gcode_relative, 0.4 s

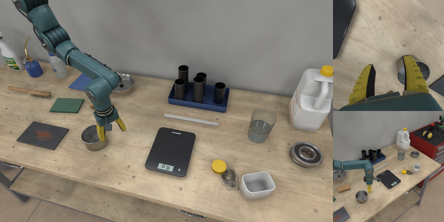R 231 -151 86, 0 0 -100, -64 -77 0, 70. Base. Camera 645 -653 824, -23 66 -72, 96 28 -5

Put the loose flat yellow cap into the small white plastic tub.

G91 G1 X0.0 Y0.0 Z0.0 A0.0 B0.0 C0.0 S69.7
M100 (base) 20.6 0.0 0.0
